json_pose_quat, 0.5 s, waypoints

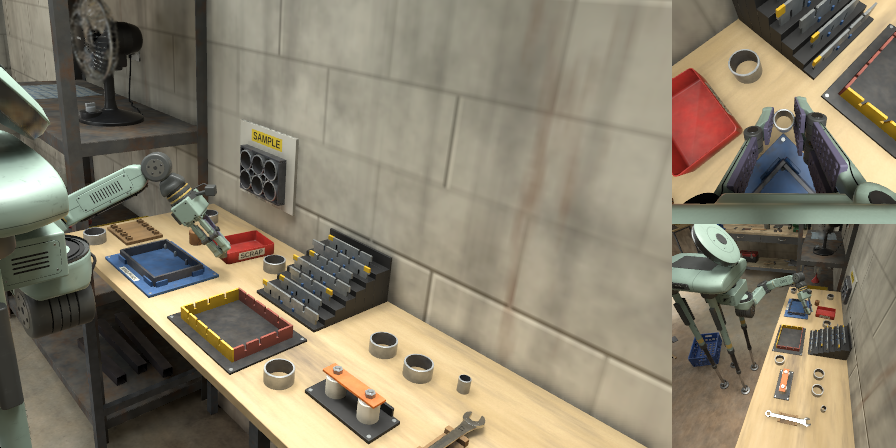R 664 141 91, 44 -46 -77, -72 -69 0, 24. Camera -44 -997 697, 65 67 -37, 74 -67 7
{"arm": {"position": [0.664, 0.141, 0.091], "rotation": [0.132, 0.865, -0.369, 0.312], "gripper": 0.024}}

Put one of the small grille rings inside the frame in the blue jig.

{"arm": {"position": [0.601, 0.240, 0.091], "rotation": [0.040, 0.934, -0.114, 0.336], "gripper": 0.000}}
